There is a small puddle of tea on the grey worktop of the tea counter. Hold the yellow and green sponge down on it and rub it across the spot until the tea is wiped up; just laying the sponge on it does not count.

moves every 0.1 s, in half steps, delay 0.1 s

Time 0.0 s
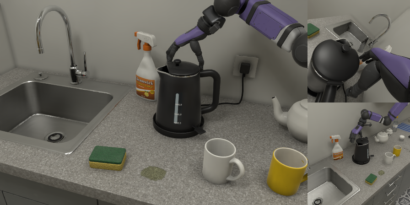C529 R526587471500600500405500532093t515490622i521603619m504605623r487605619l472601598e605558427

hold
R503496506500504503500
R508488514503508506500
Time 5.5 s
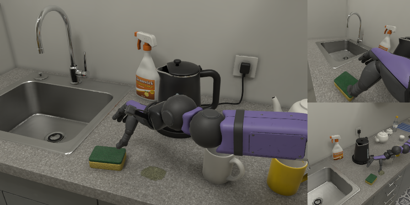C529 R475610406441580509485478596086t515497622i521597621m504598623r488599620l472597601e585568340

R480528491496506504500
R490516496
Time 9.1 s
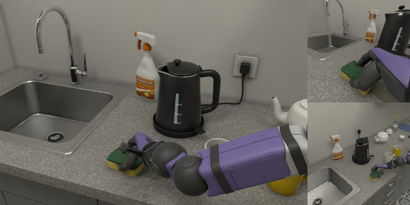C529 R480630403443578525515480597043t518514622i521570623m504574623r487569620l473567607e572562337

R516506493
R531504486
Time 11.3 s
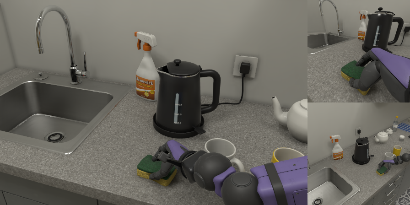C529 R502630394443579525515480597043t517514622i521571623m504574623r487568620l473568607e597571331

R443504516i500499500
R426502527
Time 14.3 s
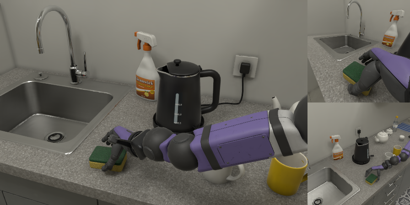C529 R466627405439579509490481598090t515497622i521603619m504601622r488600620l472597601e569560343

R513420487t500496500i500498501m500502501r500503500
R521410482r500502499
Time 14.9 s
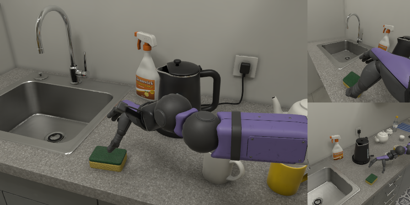C529 R473603399439579509490481598093t515490622i521604619m504605623r487605619l472602598e582567337

R517478483
R507490493
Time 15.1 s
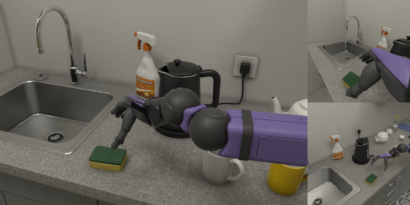C529 R476599396439579509490481598093t515490622i521604619m504605623r487606619l472602598e585568336

hold
hold
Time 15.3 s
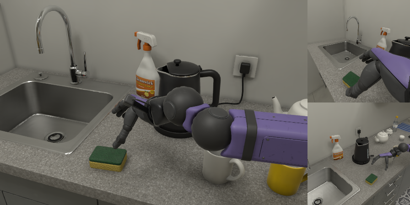C529 R477598396439579509490481598093t515490622i521604619m504605623r487606619l472602598e586569335

hold
hold
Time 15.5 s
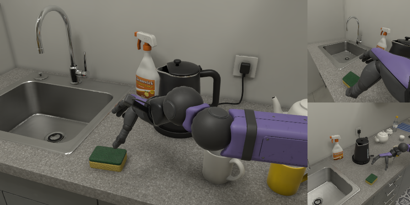C529 R476598396439579509490481598093t515490622i521604619m504605623r487606619l472602598e586568335

hold
hold
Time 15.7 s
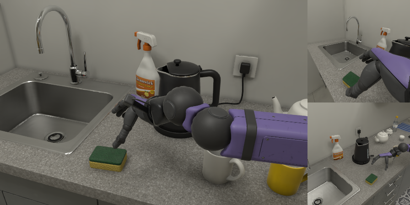C529 R476598396439579509490481598093t515490622i521604619m504605623r487606619l472602598e586568335

hold
hold
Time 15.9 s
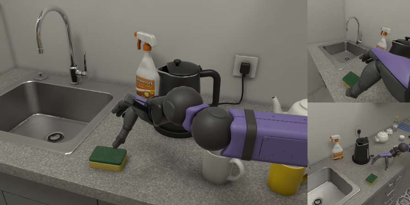C529 R476598396439579509490481598093t515490622i521604619m504605623r487606619l472602598e586568335

hold
hold
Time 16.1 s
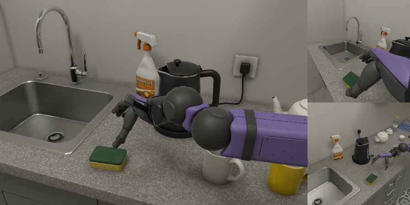C529 R476598396439579509490481598093t515490622i521604619m504605623r487606619l472602598e586568335

hold
hold
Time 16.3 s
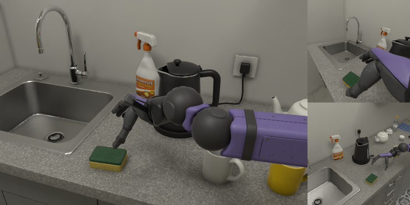C529 R476598396439579509490481598093t515490622i521604619m504605623r487606619l472602598e586568335

hold
hold
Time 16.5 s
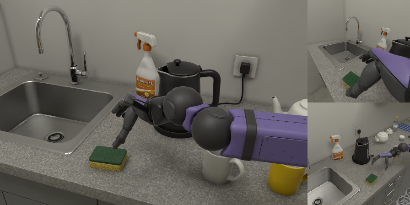C529 R476599396439579509490481598093t515490622i521604619m504605623r487606619l472602598e586568335

hold
hold
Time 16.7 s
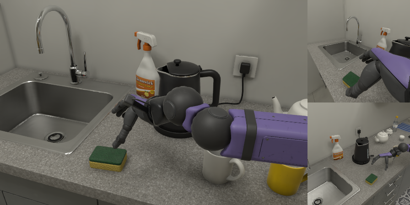C529 R476599396439579509490481598093t515490622i521604619m504605623r487606619l472602598e586568335

done
